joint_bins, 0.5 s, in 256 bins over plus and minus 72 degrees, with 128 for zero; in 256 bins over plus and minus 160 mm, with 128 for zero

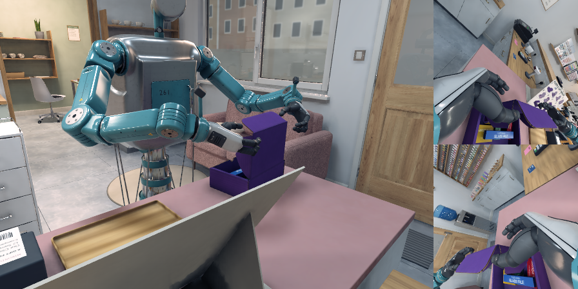R joints 48 37 -34 84 96 -49 62, 595 -123 1016, -6 99 -9, 87 1 -48, 52, tips 15 13 124, 21 80 126, 4 81 126. L joints 41 33 -22 87 87 -55 63, 590 140 1014, -2 -100 -9, -88 -2 48, 52, tips 15 -13 124, 21 -80 126, 4 -81 126. Torso joints 306. Base. Camera 1012 -741 1223, -62 72 -31, 76 65 2

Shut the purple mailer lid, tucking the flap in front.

136 130 123 126 130 120 143 138 128 128 128 128 128 128 128 128 128 134 129 125 127 128 119 144 139 128 128 128 128 128 128 128 128 128 128 128 128 128
